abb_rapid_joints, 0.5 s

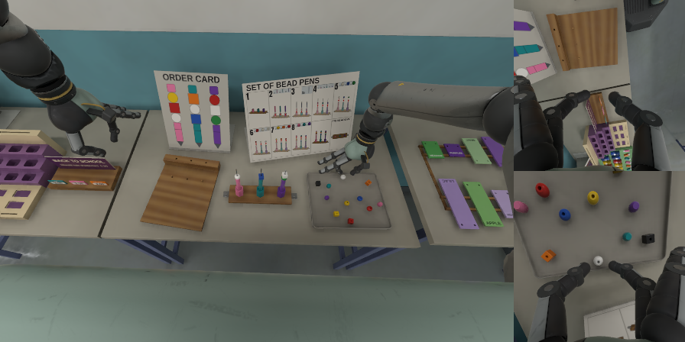R joints 85 32 -125 63 -60 21 37, 561 -313 58, -18 7 -98, 4 100 6, 27, tips 0 -23 145, 23 101 131, 0 22 147, -23 100 132. L joints 132 66 -127 117 -84 15 120, 446 376 334, 0 -1 -100, -95 30 0, 27, tips 0 23 144, 23 -100 131, 0 -22 146, -23 -102 129. Torso joints 851. Base. Head 2 59. Camera 124 3 762, 52 2 -86, 4 -100 0
T_ROB_R: MoveAbsJ [84.8,31.5,-125.0,63.1,-60.0,21.4,36.9], vmax, fine, tool0;
T_ROB_R: g_MoveTo 26.7;
T_ROB_R: Set_thumb [0.0,-22.8,144.9];
T_ROB_R: Set_index [23.0,101.0,130.6];
T_ROB_R: Set_middle [0.0,21.6,146.9];
T_ROB_R: Set_ring [-23.0,99.7,131.8];
T_ROB_L: MoveAbsJ [131.7,65.6,-127.2,117.0,-83.7,15.1,119.5], vmax, fine, tool0;
T_ROB_L: g_MoveTo 27.1;
T_ROB_L: Set_thumb [0.0,23.1,144.3];
T_ROB_L: Set_index [23.0,-100.2,131.4];
T_ROB_L: Set_middle [0.0,-21.7,146.3];
T_ROB_L: Set_ring [-23.0,-102.4,129.1];
Set_torso [851.2];
Set_base [0.0,0.0,0.0];
Set_head [2.0,58.6];

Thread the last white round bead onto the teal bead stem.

T_ROB_R: MoveAbsJ [83.5,31.0,-124.0,61.3,-60.5,20.9,35.0], vmax, fine, tool0;
T_ROB_R: g_MoveTo 26.9;
T_ROB_R: Set_thumb [0.0,-22.8,145.0];
T_ROB_R: Set_index [23.0,102.7,129.1];
T_ROB_R: Set_middle [0.0,21.5,147.0];
T_ROB_R: Set_ring [-23.0,103.7,127.8];
T_ROB_L: MoveAbsJ [131.7,65.5,-127.2,116.9,-83.7,15.1,119.5], vmax, fine, tool0;
T_ROB_L: g_MoveTo 27.3;
T_ROB_L: Set_thumb [0.0,23.2,144.3];
T_ROB_L: Set_index [23.0,-102.6,129.0];
T_ROB_L: Set_ring [-23.0,-102.5,129.1];
Set_base [0.0,0.1,0.0];
